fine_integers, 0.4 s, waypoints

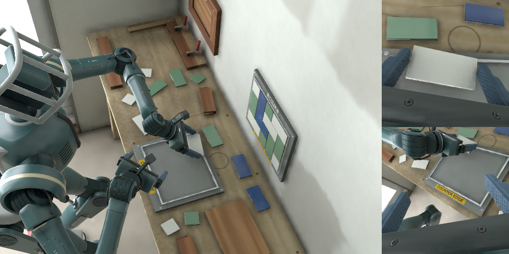R 375 -125 275, 33 73 -60, 82 -54 -20, 110. L 554 86 70, 71 3 -71, 5 -100 0, 98. Base. Camera 381 -977 1562, 9 60 -79, 99 -12 2
37492,-12517,27488,-21587,-10298,-9088,11000,55356,8650,6977,-28849,-712,-11970,9813,0,0,0

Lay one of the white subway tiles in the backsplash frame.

37482,-12529,27474,-21578,-10298,-9091,11000,54916,-34,6236,-28329,-2330,-11792,8900,-2,4,1
